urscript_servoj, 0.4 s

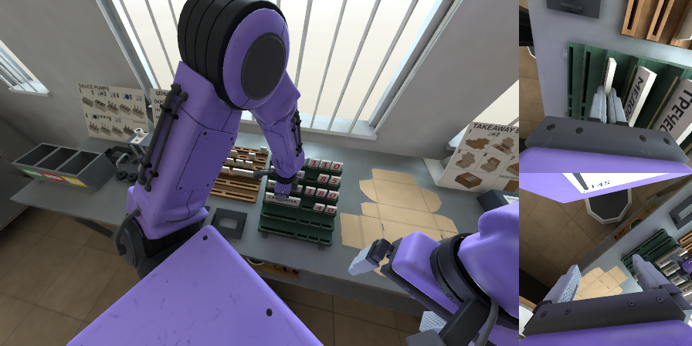R joints 128 40 96 131 95 114 -124, 258 -76 381, 0 0 -100, 0 100 0, 94. L joints 149 -6 1 124 18 -29 -57, 409 225 131, 0 0 -100, 86 51 0, 7. Torso joints 784. Base. Head 43 51. Camera 106 52 694, 46 43 -78, 68 -73 0
servoj([2.2394, 0.6956, 1.6790, 2.2802, 1.6571, 1.9870, -2.1615]) # right
rq_move(0) # right
servoj([2.5999, -0.1022, 0.0253, 2.1716, 0.3055, -0.5005, -0.9963]) # left
rq_move(236) # left
set_torso([0.784])
set_base([0.000, 0.000, 0.0000])
set_head([0.7528, 0.8920])

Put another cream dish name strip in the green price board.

servoj([2.5670, -0.1031, 0.0264, 2.1652, 0.2982, -0.4675, -1.0041]) # left
rq_move(255) # left
